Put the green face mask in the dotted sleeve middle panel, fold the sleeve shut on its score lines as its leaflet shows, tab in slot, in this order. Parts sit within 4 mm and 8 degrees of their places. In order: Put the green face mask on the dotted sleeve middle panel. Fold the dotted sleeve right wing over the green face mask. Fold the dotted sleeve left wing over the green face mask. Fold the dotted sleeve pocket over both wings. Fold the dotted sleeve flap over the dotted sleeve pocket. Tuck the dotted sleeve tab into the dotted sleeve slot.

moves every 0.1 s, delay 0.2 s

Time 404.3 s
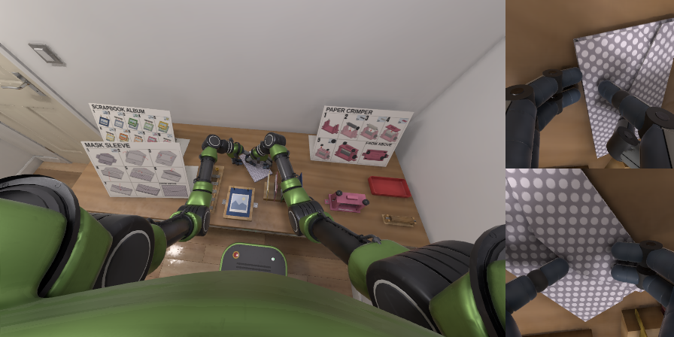C560 R506704371504600500599496488037t500472629i512527631m488527631e541645285 L482702380531595508592468524016t500517646i512484646m488484647e444651285 E506560

hold
Lt500495499
Rt500499501i500499500
Li500505498
R500501499501500503500
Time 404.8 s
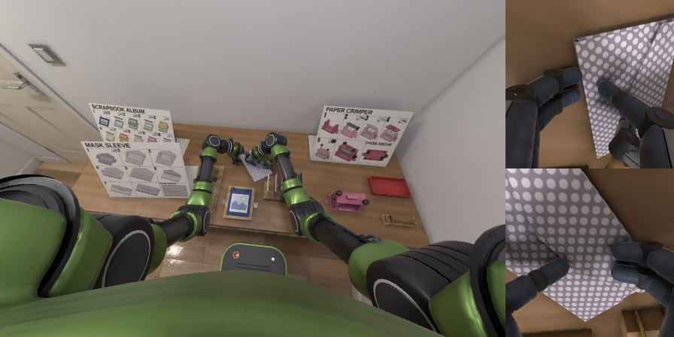C560 R506704371502600500599498488037t500472629i512527631m488527630e542645285 L482702380531595508592468524016t500517646i512484647m488484647e444651285 E506560

R500501499501500505500
R500501499501500507500 Li500505498
R500501499501500507500t500499500
Rt500500499
R499501499500500504500m500501501
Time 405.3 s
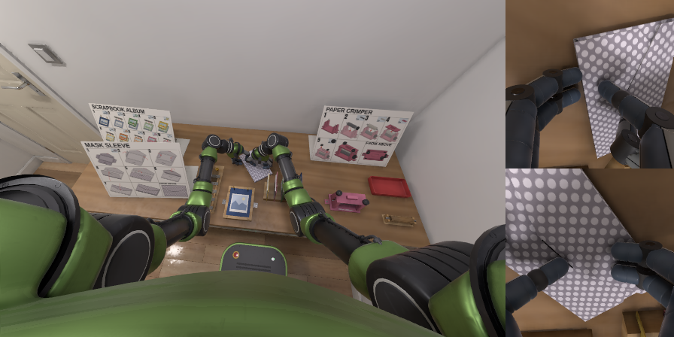C560 R505704371498600501599502488038t500472630i512527630m488527630e542645284 L482702380531595508592468524016t500517646i512484647m488484647e444651285 E506560

R499502499500500502500i500500501
hold
hold
R500498498i500501501 Li500505498
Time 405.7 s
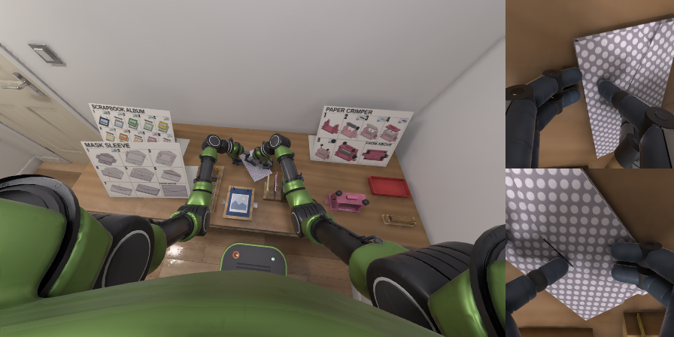C560 R505704371494600501599506488038t500472629i512526630m488527630e543646284 L482702380531595508592468524016t500517646i512484647m488484647e444651285 E506560

R500493497
R502486495
R504480493
R509477488m500499500
R514476483 Lt500496498
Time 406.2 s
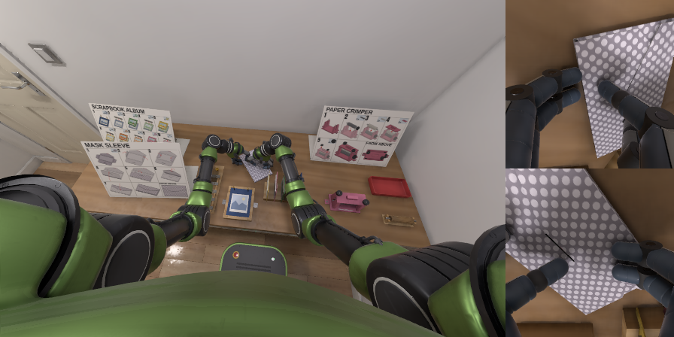C560 R506702370493600501599507488038t500472629i512527631m488528631e543646283 L482702379531595508592468524016t500517646i512484646m488484647e444651284 E506560

R518475480
R519477479
R514484484
hold
